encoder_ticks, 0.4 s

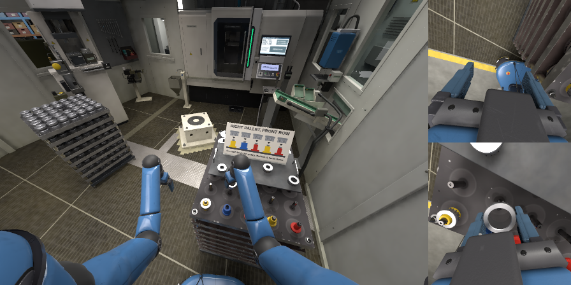R joints -17 20 100 2 -109 -9, 550 -62 221, 17 8 -98, 45 -89 0, 56. L joints 14 18 96 0 -114 -14, 519 323 178, 0 0 -100, 0 -100 0, 94. Torso joints 782. Base. Camera 114 6 911, 74 5 -67, 7 -100 0
1851,2277,3182,2067,804,1947,56,2204,2251,3137,2048,755,1892,94,782,0,0,2048

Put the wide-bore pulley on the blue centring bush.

1779,2155,3329,2051,777,2024,44,2204,2251,3136,2048,756,1892,94,782,0,0,2048
